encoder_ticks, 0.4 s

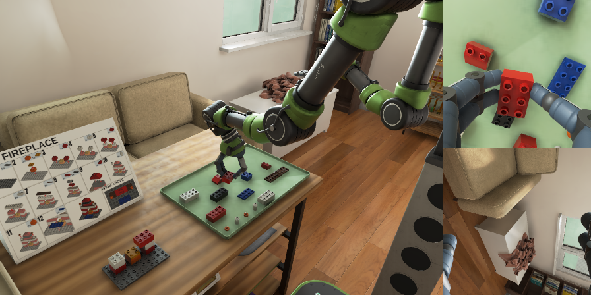R joints 25 -6 115 0 -89 -13, 539 -412 268, 83 -23 -50, 51 -4 86, 126, tips 0 -75 146, 12 74 147, -12 74 147. L joints -12 20 59 21 -111 33, 502 93 69, 3 0 -100, -94 -33 -3, 26, tips 0 20 144, 12 -22 146, -12 -24 146. Torso joints 747. Base. Camera -146 858 751, 58 -64 -50, -72 -69 4
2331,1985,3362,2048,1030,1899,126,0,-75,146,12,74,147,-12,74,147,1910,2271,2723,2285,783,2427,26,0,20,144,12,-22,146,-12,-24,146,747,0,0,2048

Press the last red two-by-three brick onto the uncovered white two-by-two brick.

2330,1986,3360,2047,1030,1900,126,0,-75,146,12,74,147,-12,74,147,2108,2167,2902,2403,812,2678,11,0,-2,134,12,-2,139,-12,-3,139,747,0,0,2048
